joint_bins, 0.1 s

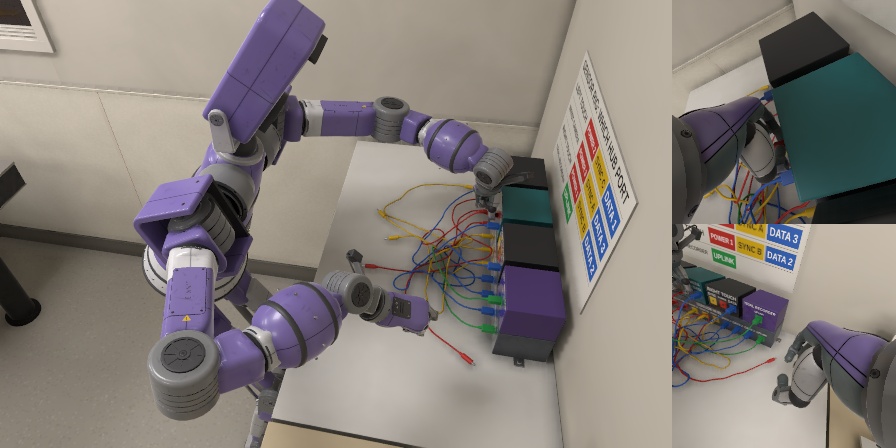R joints 131 75 -117 132 -120 45 -107, 446 -179 194, 2 34 -94, 100 6 5, 12, tips 17 28 107, 17 66 108, 7 43 74, -10 40 66. L joints 101 29 -84 61 60 -96 133, 626 252 109, 17 -22 -96, 13 -96 24, 0, tips 13 -38 105, 18 -57 108, 7 -45 63, -10 -43 56. Torso joints 470. Base. Camera 450 -794 1041, -17 70 -69, 98 21 -3

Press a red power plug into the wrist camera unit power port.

128 128 128 128 128 128 128 32 128 128 128 128 128 128 128 128 128 128 128 128 128 128 128 128 128 128 128 0 128 128 128 128 128 128 128 128 128 128 128 128 128 128 128 128
